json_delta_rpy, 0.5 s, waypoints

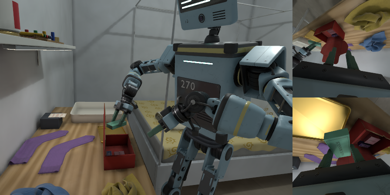R 347 -330 121, 48 12 -87, -26 97 -1, 54. L 395 76 238, 33 -63 -71, 89 46 0, 32. Base. Camera 796 560 523, -57 -78 -24, -82 57 7

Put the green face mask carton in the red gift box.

{"right": {"position": {"x": 50.3, "y": 109.5, "z": -14.7}, "rotation": {"roll": 0.3, "pitch": -0.6, "yaw": -36.0}, "grip": 0.47}, "left": {"position": {"x": 0.1, "y": 0.1, "z": -0.1}}}
